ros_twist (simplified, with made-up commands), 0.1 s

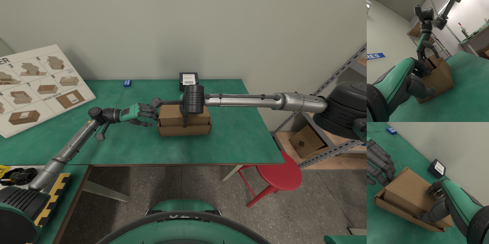R 479 -6 915, 8 0 -100, 100 5 8, 63, tips 16 8 125, 21 85 125, 4 88 125, -13 80 122, -28 81 110. L 471 141 871, 12 -74 -66, -5 66 -75, 40, tips 15 -19 125, 21 -73 125, 4 -75 125, -12 -75 122, -28 -77 109. Base. Head 0 46. Camera 123 0 1310, 62 0 -79, 0 -100 0

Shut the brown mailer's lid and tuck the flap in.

right_twist: {linear: {x: -0.053, y: -0.010, z: 0.013}, angular: {x: -0.05, y: 0.69, z: 0.07}}
right_gripper: {position: 0.050}
right_thumb: {thumb_x: -0.001, thumb_y: 0.034, thumb_z: 0.002}
right_index: {index_x: 0.004, index_y: -0.011, index_z: 0.000}
right_middle: {middle_x: 0.008, middle_y: -0.009, middle_z: 0.001}
right_ring: {ring_x: 0.000, ring_y: 0.000, ring_z: 0.000}
right_little: {little_x: 0.000, little_y: 0.000, little_z: 0.000}
left_twist: {linear: {x: -0.004, y: 0.056, z: 0.056}, angular: {x: 0.00, y: 0.00, z: 0.00}}
left_gripper: {position: 0.031}
left_thumb: {thumb_x: 0.000, thumb_y: 0.000, thumb_z: 0.000}
left_index: {index_x: 0.000, index_y: 0.000, index_z: 0.000}
left_middle: {middle_x: 0.000, middle_y: 0.000, middle_z: 0.000}
left_ring: {ring_x: 0.000, ring_y: 0.000, ring_z: 0.000}
left_little: {little_x: 0.000, little_y: 0.000, little_z: 0.000}
cmd_vel: {linear: {x: 0.000, y: 0.000}, angular: {z: 0.00}}
head: {pan: 0.00, tilt: 0.00}
